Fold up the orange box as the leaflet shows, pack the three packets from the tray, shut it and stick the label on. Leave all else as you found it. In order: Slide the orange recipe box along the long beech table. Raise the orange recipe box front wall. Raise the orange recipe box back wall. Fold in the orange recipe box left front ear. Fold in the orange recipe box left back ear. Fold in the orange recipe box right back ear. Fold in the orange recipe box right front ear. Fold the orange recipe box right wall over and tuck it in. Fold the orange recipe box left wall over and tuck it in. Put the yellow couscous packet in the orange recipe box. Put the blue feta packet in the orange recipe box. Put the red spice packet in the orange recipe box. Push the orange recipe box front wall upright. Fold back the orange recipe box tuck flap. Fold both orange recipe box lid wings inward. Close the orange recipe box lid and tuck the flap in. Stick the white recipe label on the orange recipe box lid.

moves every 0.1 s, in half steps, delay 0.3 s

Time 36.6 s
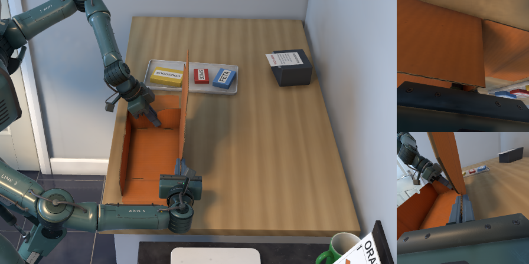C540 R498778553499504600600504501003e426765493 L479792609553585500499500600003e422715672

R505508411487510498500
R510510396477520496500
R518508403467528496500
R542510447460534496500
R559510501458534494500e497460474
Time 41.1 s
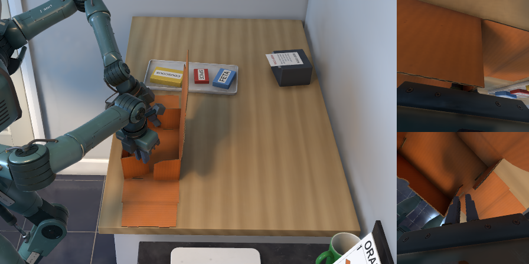C540 R472774549513596524580504440013e421719480 L479792609553585500499500600003e421715672

R440508414522562479500
R439512418522560479500
R459508445516542487500
R485504476
R502502498500504500500
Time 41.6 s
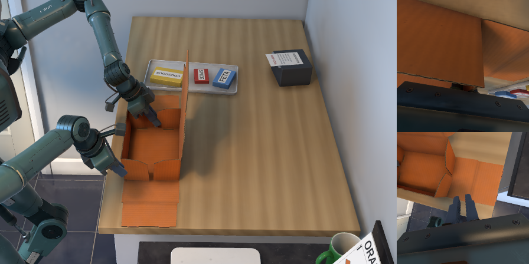C540 R458770529548584526537507407013e395721455 L479792609553585500499500600003e421715672

hold
hold
R502502500
hold
hold
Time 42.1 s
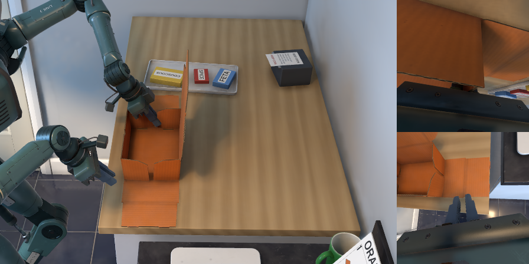C540 R454770524555581523525510404013e385726449 L479792609553585500499500600003e421715672

R504502499
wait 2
R502502502
hold
R502502500500500502540
R502502500500500502540
R502500500500500500540
R502500502500500500540
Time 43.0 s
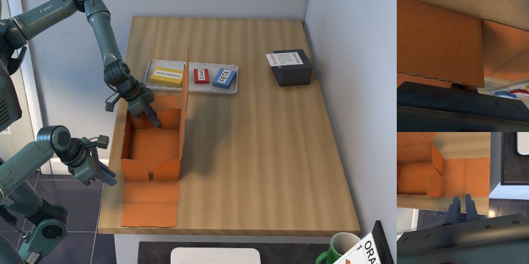C540 R455770524554581523525510404014e385726449 L479792609553585500499500600003e421715672

R502500502500500500533
hold
R502502500
hold
R500510498502504498500 L498518500497498496500
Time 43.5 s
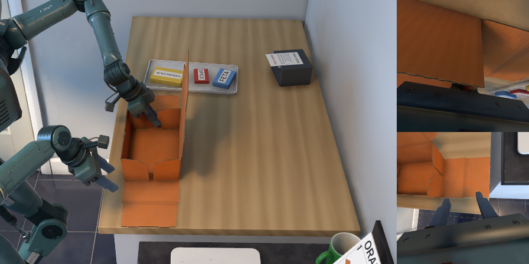C540 R455770524554581523525510404059e385726449 L479792609553585500499500600003e421715672

R495532495507514493500 L498518502491498496500
R489552494510522488500 L498518502483500495500
R486560493512526487500 L499518504477500496500
R497558495509524484500e499522496 L499518504477500496500
R520552496504516479500e517514505 L499518504479498496500
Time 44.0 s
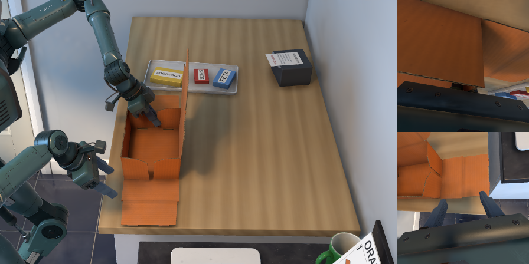C540 R454775523558578521519512403070e384728449 L479792610553585497499504600003e421715673

R541546502500506478500 L498518502483498495500
R560544504497502484500 L498518500489500496500
R558534507498500490500 L498518498497500496500
R536508509499500494500 L500518498509498496500
R510488510 L499518496516498497500
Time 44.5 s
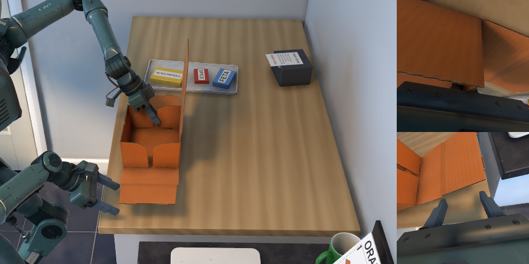C540 R457787522572568515507515401070e386733449 L479792610553583483499520598003e417719681

R502478512 L499518496520498496500
R503480518498498500500 L499518496522498496500
R505486524489490498500 L499518496524498497500
R508486531479480496500e533476520 L500518498522500496500e519490462
R512474542466466492500e536462526
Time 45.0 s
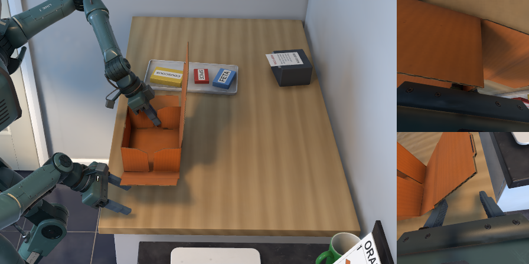C540 R464789525575564514507513401070e393734452 L479792610553584491499512599003e419718678

R516462550453452489500e537454533 L498518500
R518464548442440487500e529450531
R517470544436434484500e522444530
R514474540431430481500e520462529
R512478540431432479500e520468527
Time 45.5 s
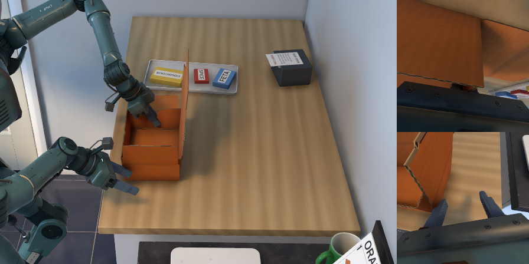C540 R467782535575564517536483408070e401726458 L479792609553585499500501600003e421715672

R508484539431432479500e520472527
R503488538429434479500e521468533
R498496539426436484500
R494506540422438489500e530456557
R496510540421442491500e532456567
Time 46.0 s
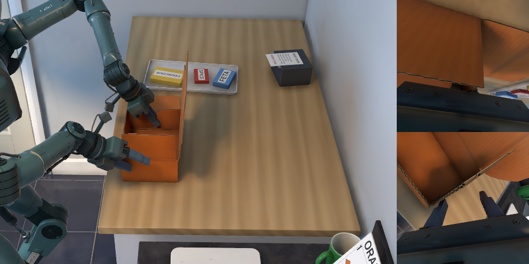C540 R470775544573564523568432472069e407715465 L479792609553585499500501600003e421715671

R493518538420442497500e532454579
R489528537420442510500e532466581 L498518502501498496500
R489538535424440519500e530474580
R494542532431432524500e524482571
R501542528440428528500
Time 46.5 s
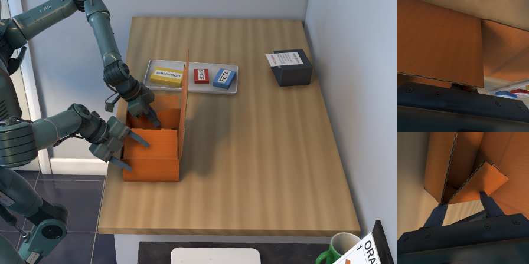C540 R469776552568573511555440558070e414703481 L479792609553585500500500600003e421715672

R509540525449424532500
R514540520461434532500
R523542514483462526500 L500518500
R524538509497486517500
R518526507
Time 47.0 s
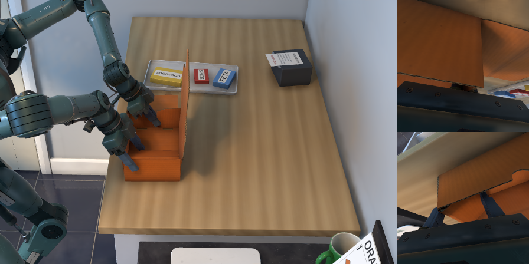C540 R469784558545589499510496599071e420698498 L479792610553585501498500600003e422715671

hold
R503508505
hold
R506508499498502500490
R517508484491498496490
R529506472484496491490e505512497
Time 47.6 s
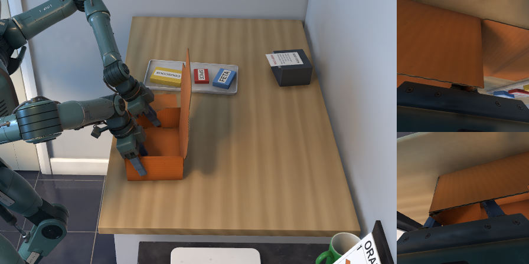C540 R472789559537593500498500600071e424703500 L479792610553585501497500600003e422715671

R533506463480494490460e507518493
R527508462484496491460
R518506476491498496461
R507506493
hold
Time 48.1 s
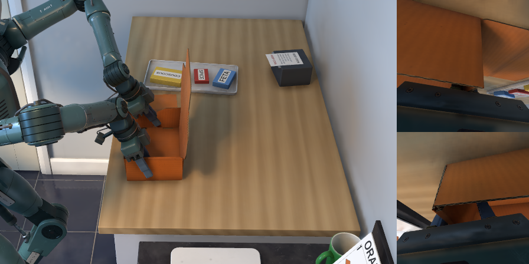C540 R477790553542590492495511599046e424705500 L479792610553585501498500600003e422714671

R503510495496502499500
hold
R502502502500500502495 L502502502500500500500
hold
hold
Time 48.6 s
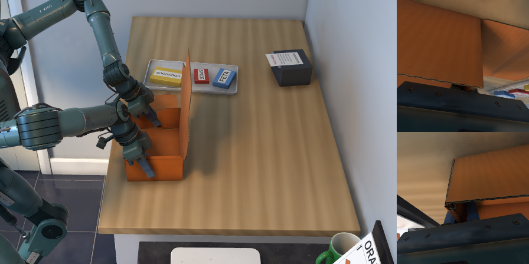C540 R478790550543590492495512599015e424706498 L479792610553585501498500600003e422715671

hold
hold
R496508503490502500500
R495512503484502499500
hold
hold
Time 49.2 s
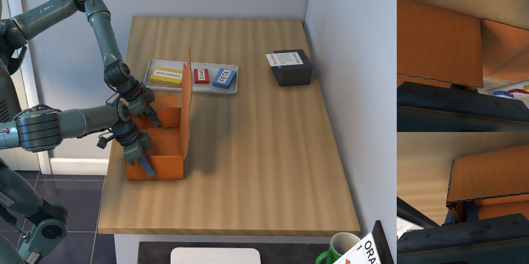C540 R479790551543590495494509599013e424706496 L479792610553585502497500600003e422715671

R498510502492500500500
R498512502492500500494
R498522502492500500504e513516514
R498534502e518532509
R498544502e519532515
R496550503e516526521
